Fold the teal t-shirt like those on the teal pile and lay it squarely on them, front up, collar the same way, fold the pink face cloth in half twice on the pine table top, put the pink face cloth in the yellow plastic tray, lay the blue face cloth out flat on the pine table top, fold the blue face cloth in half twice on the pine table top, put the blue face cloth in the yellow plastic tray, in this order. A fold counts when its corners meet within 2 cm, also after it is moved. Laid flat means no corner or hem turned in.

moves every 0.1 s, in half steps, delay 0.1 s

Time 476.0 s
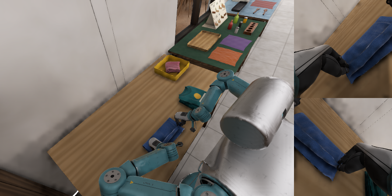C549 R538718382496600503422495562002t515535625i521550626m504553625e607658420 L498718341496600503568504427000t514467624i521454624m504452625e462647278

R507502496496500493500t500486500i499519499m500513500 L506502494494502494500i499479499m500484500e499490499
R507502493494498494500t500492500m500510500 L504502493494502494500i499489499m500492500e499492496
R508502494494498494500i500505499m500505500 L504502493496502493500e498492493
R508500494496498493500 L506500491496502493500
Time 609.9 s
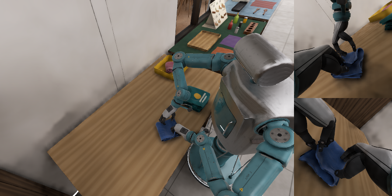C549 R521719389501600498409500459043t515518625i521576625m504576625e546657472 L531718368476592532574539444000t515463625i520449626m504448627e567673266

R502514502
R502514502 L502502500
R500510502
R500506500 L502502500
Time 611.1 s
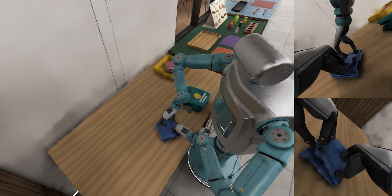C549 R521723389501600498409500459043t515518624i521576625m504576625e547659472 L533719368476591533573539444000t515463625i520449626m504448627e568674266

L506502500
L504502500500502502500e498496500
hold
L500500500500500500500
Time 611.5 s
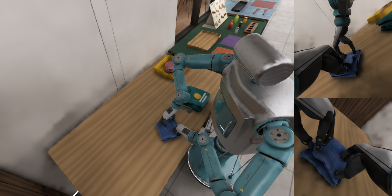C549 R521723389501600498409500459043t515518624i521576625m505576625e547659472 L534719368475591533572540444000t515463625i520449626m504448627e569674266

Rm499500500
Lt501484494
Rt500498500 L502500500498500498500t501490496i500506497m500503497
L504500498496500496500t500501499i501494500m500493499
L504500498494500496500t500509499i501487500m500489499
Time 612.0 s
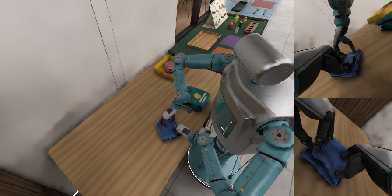C549 R521723389501600498409500459044t515518624i521576625m504576625e547659472 L534719368476591533572540444000t515463625i520449626m504447627e568674266

Rt500499500 L504500498494500496500t500511500i500485500m500488499
L506500498494500496500i500488499m500491499
L506500496492500494500t500504500i500495500m500495500
L508502496492500494500i500499500
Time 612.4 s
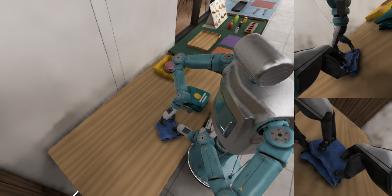C549 R521723389501600498409500459044t515517624i521576625m504576625e547659472 L535719368479593529574535442023t515472624i521434625m504435625e566672267

Rm500501501 L508500498492500492500
L508500496490500492500
L508500496490502492500
L508500496490500492500
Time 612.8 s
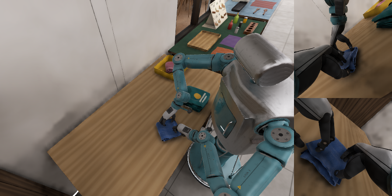C549 R521723389501600498409500459044t515517624i521576625m504576626e547659472 L537720367484596523575527440026t515473624i521433626m504433625e564670268

L510500499490500492500
L508500498490500492500
L508502500488500491500
Rm501500500 L508502500488500493500
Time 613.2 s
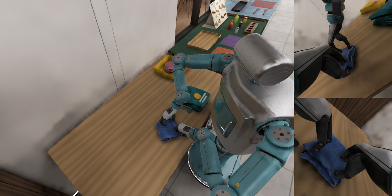C549 R521723389501600498409500459044t515517624i521576625m504576626e547659472 L539720366490598517577518438026t515473624i521433626m504433625e561667270

L508500500490500494500
L508500500490500494500
L506500502492500494500
L504504502492500496500
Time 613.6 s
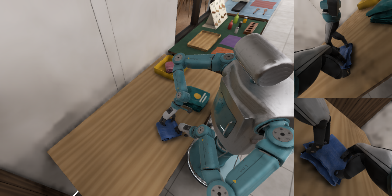C549 R521723389501600498409500459044t515517624i521576625m505576626e547659472 L541720366496600509577509437026t515473624i521433626m504433625e558666273

Rm500501499 L502506500492500496500e487490513
Rm499501499 L502508500492500498500
L504508502494500498500
L504512502494500498500
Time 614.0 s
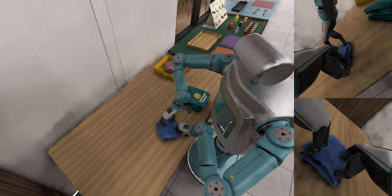C549 R521723389501600498409500459044t515517624i521576625m505576625e547659472 L542721366498600503577503437026t515473624i521433626m504433625e555664276

L502512500494500498500
L500508500
Rm500500501
hold
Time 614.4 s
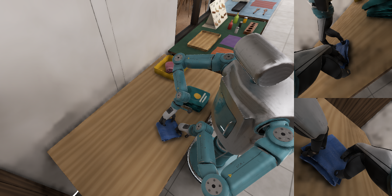C549 R521723389501600498409500459044t515517624i521576625m504577625e547659472 L543723366500600500578500437026t515473624i521433626m504433625e554665278

hold
L500490500
L500482500m500501500
Rt499500500 L500478500
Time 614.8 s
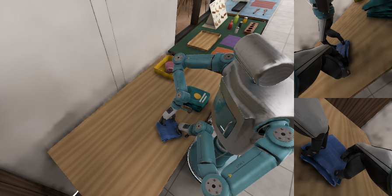C549 R521723389501600498409500459044t515517624i521576625m504576625e547659472 L543722366500600500577500437026t515473624i521433626m504433625e554664278

L498476500
R500500500 L494472494500502500500
R500498500 L493470486500506500500
R500494500 L489470477500508500500
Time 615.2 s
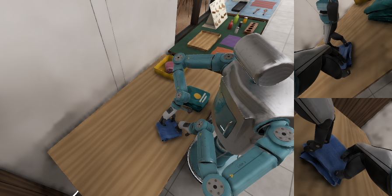C549 R521723389501600498409500459044t515518624i521576625m504576625e547659472 L542717365500600500577500436025t515473624i521433626m504434625e553661277

R500492500 L485470473500510500500m500499500e512460467
R500492500t500499501 L487476475500510500500
R500494500 L491484482500508500500
R500496502t501500500 L495492490
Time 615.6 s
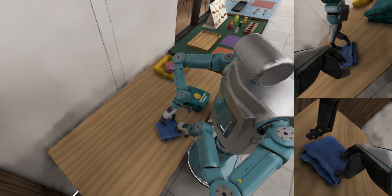C549 R521722389501600498409500459044t514517625i521576625m504576625e547658472 L540711360500600500572500431026t515473624i521433626m504433625e556654271

R498498504
R498498506
R498498508
R498498510
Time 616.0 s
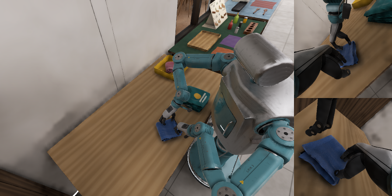C549 R521721390501600498409500459044t515517624i521576625m504576625e547658473 L539710359500600500571500430026t515473624i521433626m504433625e557653269

R497500512
R498500510
R498498510
R500492508
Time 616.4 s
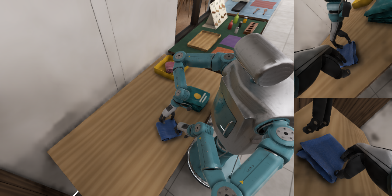C549 R520721392501600498409500459044t515517624i521576625m504576625e548657475 L539710359500600500572500430026t515473624i521433626m504433625e557653269

R500486508e500484506
R500478508500498500500
R500470506500496500500
R502462506500496500500
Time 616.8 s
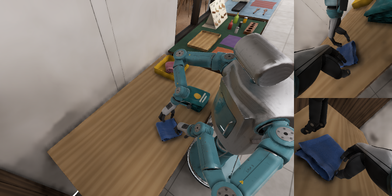C549 R520717394501600498409500458044t515517624i521576625m504576625e548655477 L539710359500600500572500430026t515473624i521433626m504433625e557653269

R502462508
R502476504500498500500
hold
hold
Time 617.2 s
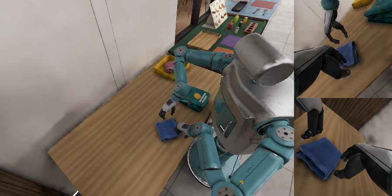C549 R520711395500600498410500456044t515517624i521576625m504576625e549651479 L539710359500600500572500430026t515473624i521433626m504433625e557653269

hold
R514502499496490506500t500506500i500494500m500494500
R528504497491480512500t500511500i500489500m500488500
R534506498489476513500t500504500i500498500m500499500
R532506496489478513500t500508499i500496499m500498499
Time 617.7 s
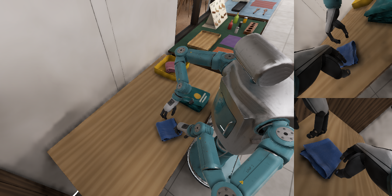C549 R523711394497600495413495450034t515522625i521571625m504571626e552652482 L539710359500600500572500430026t515473624i521433626m504433625e557653269

R530508496489480513500t500502500i500496500m500496500
R526508497489482513500t500504500i500496500m500495500
R522508497489486513500t500499500i500499500m500498500
R518508495487488513500t500505499i500498499m500499499
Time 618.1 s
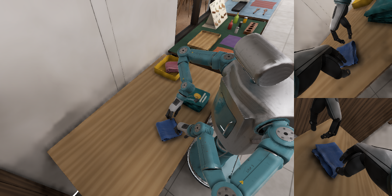C549 R529713393488598486423482439024t516527624i521566625m504566625e558656487 L539710359500600500572500430026t515473624i521433626m504433625e557653269

R514512495487490511500t500501500i500499500m500499500
R512514497487492513500t500503500i500499500
R510514497487494513500t500505499i500496500m500497500
R510516497485494513500t500509498i500494499m500496499e525522511
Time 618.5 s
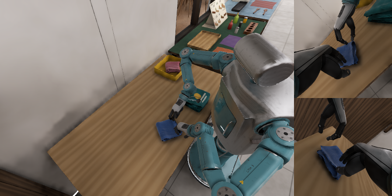C549 R532715392480595476430469435021t516530624i521565625m504566625e564661491 L539710359500600500572500430026t515473624i521433626m504433625e557653269

R508516496487496513500t499498500i500501500m501500500
R508518498489496511500m500501500
R508514498492498508500
R504510498494498506500t500497501
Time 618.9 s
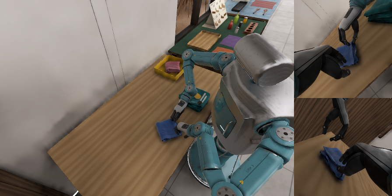C549 R534718391472590467436457436017t515532623i521564625m504564625e569666493 L539710359500600500572500430026t515473624i521433626m504433625e557653269

R500506498
R496504498
R492502496
R488502493
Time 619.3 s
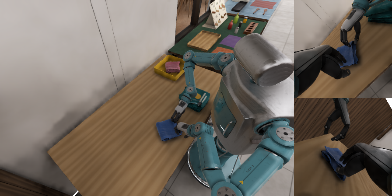C549 R534720390470588464438453437021t515529624i521565625m504564625e570668493 L539710359500600500572500430026t515473624i521433626m504433625e557653269

R486502491
R484500491
R480500491
R480500491
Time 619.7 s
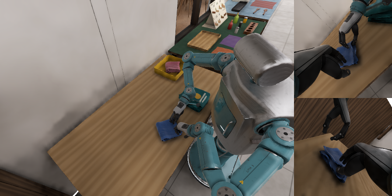C549 R531720389470588464438453437021t515529624i521565625m504564625e568669491 L539710359500600500572500430026t515473624i521433626m504433625e557653269

R488500495
R496500498
hold
R500500500
Rt500503500i500499500m500498500
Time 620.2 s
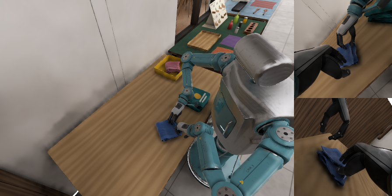C549 R529720387470588464438453437021t515529624i521565625m504564625e567669490 L539710359500600500572500430026t515473624i521433626m504433625e557653269

R502500502t500506500i500497500m500496500
R502502504m500496500
R502502504t500505500i500496500m500496500
R502502504t500505500i500496500m500496500
R504500502t500505500m500496500
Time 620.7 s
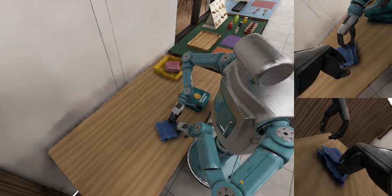C549 R529720388470588464438453437011t515534624i521562625m504560625e567669491 L539710359500600500572500430026t515473624i521433626m504433625e557653269

R504500502t500505500i500496500m500495500
R504502502t500505500i500496500m500495500
R504502502t500505500i500496500m500495500
R502500502t500507500i500496500m500495500
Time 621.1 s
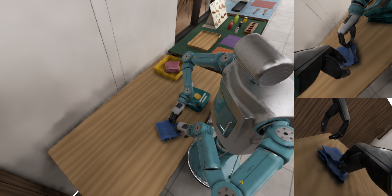C549 R530721389470588464438453437002t515539625i521557625m504555625e568669491 L539710359500600500572500430026t515473624i521433626m504433625e557653269

Ri500495500m500494499
Rt501503499i500494500m500493499
Ri500493499m501496498
Ri500492498
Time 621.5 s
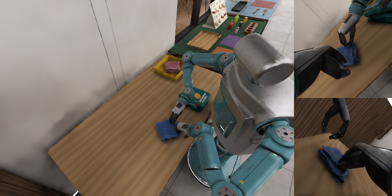C549 R530721389470588464438453437000t514539626i521555626m503553627e568669491 L539710359500600500572500430026t515473624i521433626m504433625e557653269

Rt501514497i499495498m501495498
Rt501519495i499493497m500494497
Rt501522493i498491496m500493497
hold
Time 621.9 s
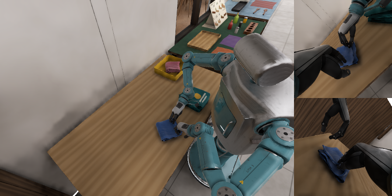C549 R530721389470588464438453437000t515539626i522553626m504552627e568669491 L539710359500600500572500430026t515473624i521433626m504433625e557653269

hold
R500500502
R502500504498498502500
R502500506
R502500508500496502500
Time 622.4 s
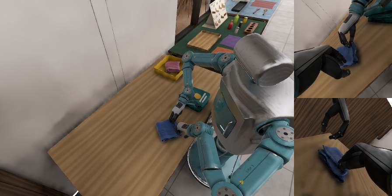C549 R530721389470588463439453437000t515541626i521553626m504552627e569669492 L539710359500600500572500430026t515473624i521433626m504433625e557653269

R502500506500496500500
R502502506498496500500
R502502506
R502500506500496502500
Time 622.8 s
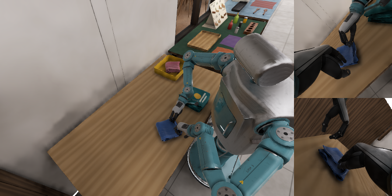C549 R530721391470588462441452436000t515541626i521553626m504552627e571668493 L539710359500600500572500430026t515473624i521433626m504433625e557653269

R502500506500496502500
R502500506498496502500
R502502506498494500500
R500502506
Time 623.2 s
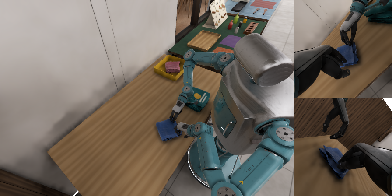C549 R531721392470587460443451434000t515541626i521553626m504552627e572667495 L539710359500600500572500430026t515473624i521433626m504433625e557653269

R500500504500498500500
hold
hold
hold
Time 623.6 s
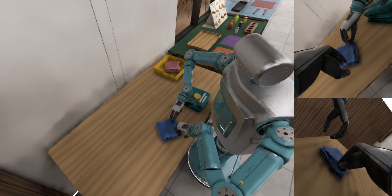C549 R531721393471587460444450433000t515541626i521553626m504552627e573667495 L539710359500600500572500430026t515473624i521433626m504433625e557653269

L492500502500490500500t500506500i500494500m500494500
L484500505500480500500t500511500i500489500m500489500
L480500507500474500500t500516500i500484500m500485500
L480500507500474500500t500518500i500483500m500483500
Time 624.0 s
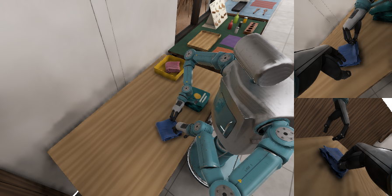C549 R531721393471587460444450433000t515541626i521553626m504552627e573667495 L537710360500600500578500437041t515481624i521425626m504425625e556654270

L480500505500476500500t500518500i500482500m500482500
L484500505500476500500t500517500i500485500m500484500
L484500505500476500500i500490500e487502523
L484500507500478500500
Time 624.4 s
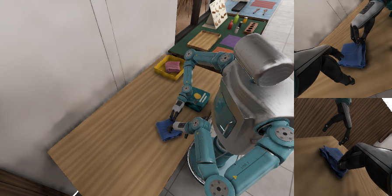C549 R531721393471587460444450433000t515541626i521553626m504552627e573667495 L533710361500600500588500453084t515503625i521404626m504404626e553656275

L486500505500478500500
L488500505500478500500
L488500505500478502500
L490502505500478502500
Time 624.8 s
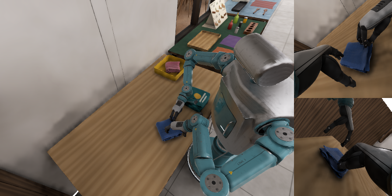C549 R531721393471587460444450433000t515541626i521553626m504552627e573667495 L530710362500600500595500468090t515506624i521401626m504401625e551657280

L492502508500478500500
L492502508500478500500
L494502506500476500500
L494504506498474500500e489506529
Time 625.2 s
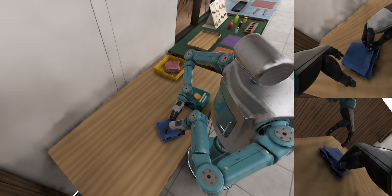C549 R531721393471587460444450433000t515541626i521553626m504552627e573667495 L528711364500600500599500484090t515506624i521401626m504401625e549660285

L494506506498474500500
L492508506500476500500
L494510506500478500500
L494510504500478500500
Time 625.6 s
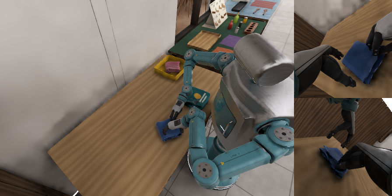C549 R531721393471587460444450433000t515541626i521553626m504552627e573667495 L526712365500600500600500503090t515506624i521401626m504401625e547662292

L496510506500480500500
L498510504500484500500
L498510502500490502500
L498510502500494502500
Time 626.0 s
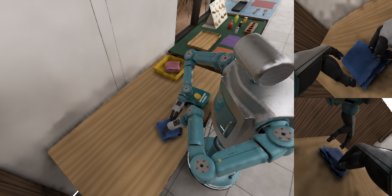C549 R531721393471587460444450433000t515541626i521553626m504552627e573667495 L526714366500600500599500517090t515506624i521401626m504401625e546665296

L500512502
L502512502
L502512500
L500514500
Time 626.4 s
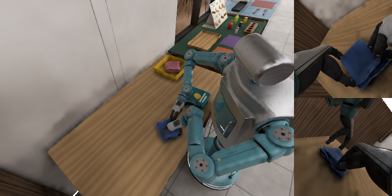C549 R531721393471587460444450433000t515541626i521553626m504552627e573667495 L526717366500600500598500518090t515506624i521401626m504401625e547666297

L500514500e500500502
L500514500
L500514500
L500518500
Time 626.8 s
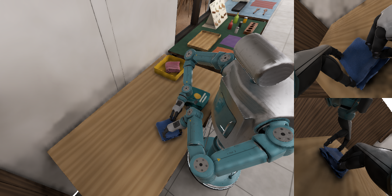C549 R531721393471587460444450433000t515541626i521553626m504552627e573667495 L526720366500600500598500518090t515506624i521401626m504401625e547667298

L500518502
L500516502
L500510500
hold
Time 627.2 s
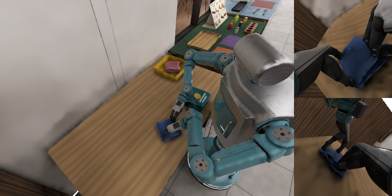C549 R531721393471587460444450433000t515541626i521553626m504552627e573667495 L526723366500600500598500518090t515506624i521401626m504401625e548669298

Li500500499m500499500
hold
Rt502519494
R500500502500502498500t501511497i500496498m501498498
R500500502502506494500t501496499i501509500m500509499 Lt500499500
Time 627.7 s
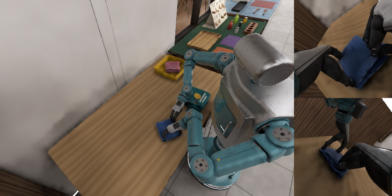C549 R531721393471587460444450433000t515541626i521553626m504552627e573667495 L526723366499600500598501518090t515506624i521401625m504401625e548669298

R500500502504506492500t500485499i500514500m501509497 L500502500
R500500502506506492500t500485498i500515500m500514499
R500500504506506490500t500487499i500509499 Li500500501m499499500
R502500504506508490500t500495499i500503499
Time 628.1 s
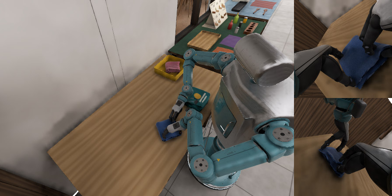C549 R531721393474589463439455434018t515531625i521565626m504562625e571665495 L526723366499600500598501518089t515505624i521401625m504401625e548669298

R502500504506508490500t500498500m500502500 Li500501501
R504500504507508488500i500499500 Lt500501500
R504500504507508486500e480482493
R504500504509508486500
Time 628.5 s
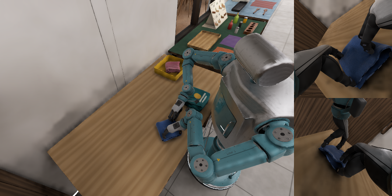C549 R532721394479593469432463436028t515526624i521568625m504568625e569663494 L526723366499600500598501518090t515505624i521401626m504401625e548669298

R504500504509506488500
R504500504507504488500 Lm500499500
R504500502506502490500 Li500501499
R502502502506502492500
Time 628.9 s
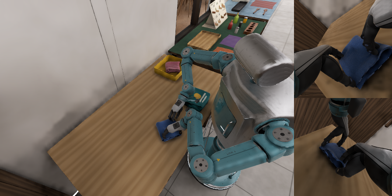C549 R533721396486596475426473438027t515526624i521568625m504568625e565660493 L526723366499600500598501518090t515506624i521401626m504401625e548669298

R502504502504502492500
R502504502504500492500 Lt500499500
R500506502504500494500
R500508500504500494500
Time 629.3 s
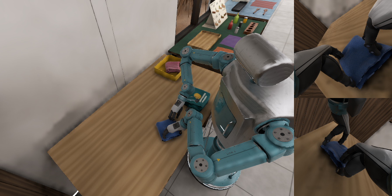C549 R534722396492597479425480437027t515526624i521568625m504568625e563658492 L526723366499600500598501518090t515506624i521401625m504401625e548669298

R500508500502500494500 Li500500501
R500508500502500496500
Rm500499500
hold
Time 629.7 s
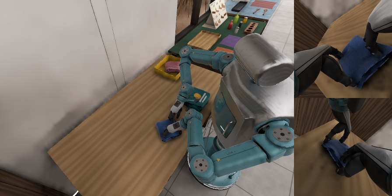C549 R534724396496598481424484437027t515526624i521568625m504569625e562658491 L526723366500600500598500518090t515505624i521401626m504401625e548669298

hold
R500492500t500494500i500506500m500506500 L500494500t500494500i500504500m500505500
R500482500t500490500i500510500m500512500 L500484500t500489500i500510500m500511500
R500476500m500512500 L500480500t500488500i500511500m500512500
R500478500m500505500 L500480500t500489500i500510500m500512500
